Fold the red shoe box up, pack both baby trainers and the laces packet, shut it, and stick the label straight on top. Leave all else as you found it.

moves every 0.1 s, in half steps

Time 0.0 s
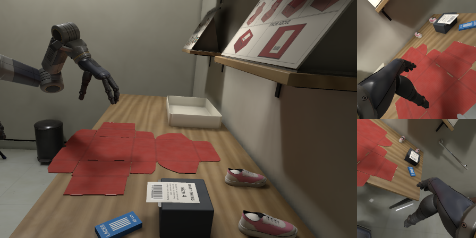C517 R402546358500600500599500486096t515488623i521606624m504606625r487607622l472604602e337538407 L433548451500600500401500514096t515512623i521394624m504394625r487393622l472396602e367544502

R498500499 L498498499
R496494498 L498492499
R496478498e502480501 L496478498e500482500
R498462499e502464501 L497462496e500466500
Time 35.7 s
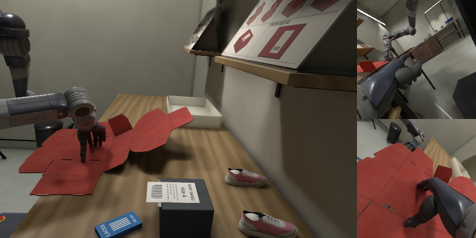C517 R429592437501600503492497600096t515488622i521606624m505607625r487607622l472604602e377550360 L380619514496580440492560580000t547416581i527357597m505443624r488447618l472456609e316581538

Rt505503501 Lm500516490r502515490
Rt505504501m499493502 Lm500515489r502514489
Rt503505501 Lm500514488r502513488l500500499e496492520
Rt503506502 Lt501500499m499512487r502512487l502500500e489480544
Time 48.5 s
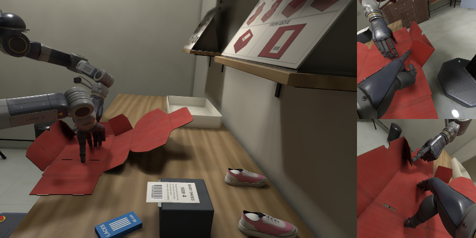C517 R429592437501600503491497600096t515487622i521606624m504606625r487607622l472604602e377550360 L406590488470595500482494598000t527416588i538351588m505460564r490462559l476463555e368532571

Li486504507
Li485507510
Li485513514
Li487514513
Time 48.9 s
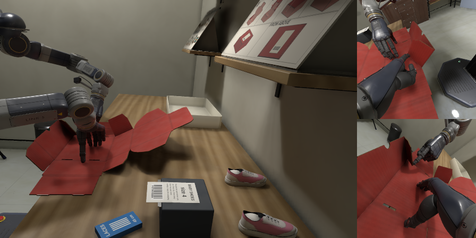C517 R429592437501600504491497600096t515488622i521606624m504607625r487607622l472604602e377550360 L406590488470595500482494598000t527416588i522359599m505460564r490462559l476463555e368532571

Li494510508
Li506498498
Li515488489
Li515487487
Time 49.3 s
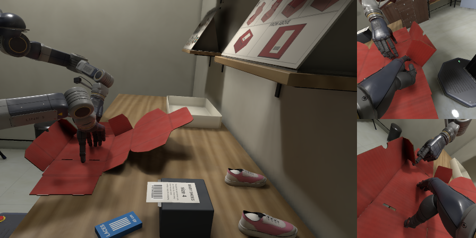C517 R429592437501600504491497600096t515488622i521606624m504606625r487607622l472604602e377550360 L406591488470595500482494598000t527416588i521363603m505460564r490462559l476463555e368532571

Li515488486
Li515490484e496512498
Rm499488502 Li511493488e492532493
Li501499497e485548490
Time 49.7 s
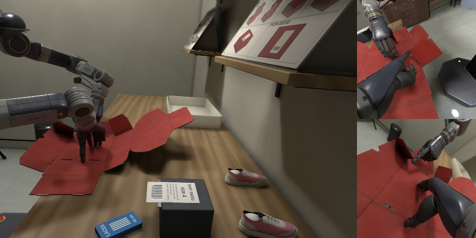C517 R429592437501600504491497600096t515488622i521606624m504606625r487607622l472604602e377550360 L406590488469595500482494598000t527416588i538349585m505460564r490462559l476463555e368535570

Li490503505e485552485
Li485511515e484550484
L499500506500496500500i485511514
L498500515500490500500i486509510
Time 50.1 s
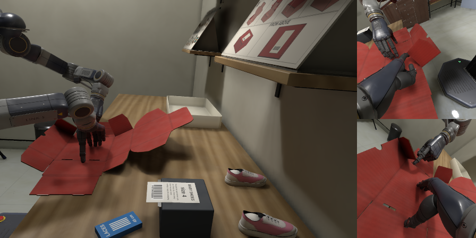C517 R429592437501600503491497600096t515488622i521606624m504606625r487607622l472604602e377550360 L406590489469595500480494598000t527416588i522358597m505460564r490462559l476463555e364545568

L498500529500482500500i493506507
L494500540500474500500i503504505
L488498546496470503500i510497498
L481500547490470506500i510494494
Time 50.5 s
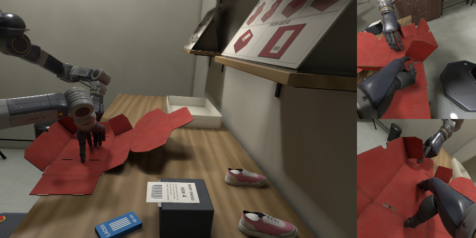C517 R429592437501600503491497600096t515487622i521606624m504606625r487607622l472604602e377550360 L405590495470595494466495594000t527416588i518363604m505460564r490462559l476463555e353547573

Rm500489502 L473502545483474511500
L466502541479476513500
L462502536478478515500i502498498
L459506532478480515500
